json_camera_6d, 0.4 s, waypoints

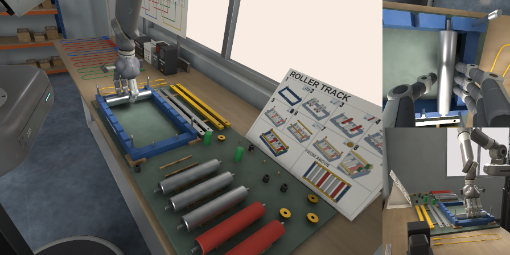R -269 -142 985, -14 75 65, -54 -60 59, 39, tips 0 -33 176, 30 29 178, 0 29 178, -30 29 178. Base. Camera 1363, 8 -81 -58
{"arm": {"position": [-0.269, -0.142, 0.985], "rotation": [-0.832, 0.268, -0.486, -0.538, -0.604, 0.588], "gripper": 0.039, "thumb": [0.000, -0.033, 0.176], "index": [0.030, 0.029, 0.178], "middle": [0.000, 0.029, 0.178], "ring": [-0.030, 0.029, 0.178]}, "base": [0.000, 0.000, 0.000]}

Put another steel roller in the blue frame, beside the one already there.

{"arm": {"position": [-0.263, -0.155, 0.967], "rotation": [-0.832, 0.268, -0.486, -0.538, -0.604, 0.588], "gripper": 0.042, "thumb": [0.000, -0.034, 0.176], "index": [0.030, 0.031, 0.178], "middle": [0.000, 0.031, 0.178], "ring": [-0.030, 0.031, 0.178]}, "base": [0.000, 0.000, 0.000]}
